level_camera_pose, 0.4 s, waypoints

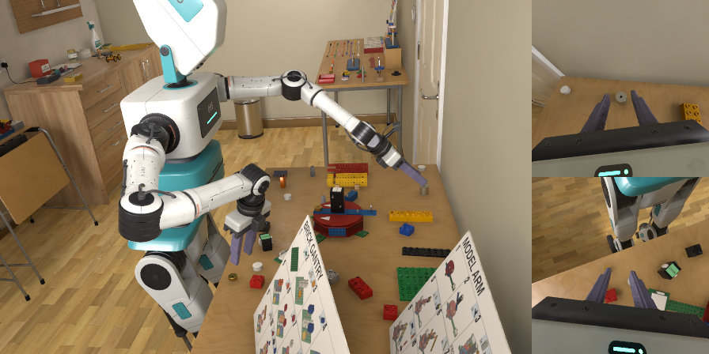R -143 741 1111, -25 95 21, 63 -1 78, 43. L 435 744 1479, 71 71 7, 9 0 -100, 49. Base. Camera 1607, -4 42 91, 99 10 0
R464685528475595521563499578043 L609686620571571507509500400049 B500500500

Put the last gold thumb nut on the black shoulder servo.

R459691522469594515541499591043
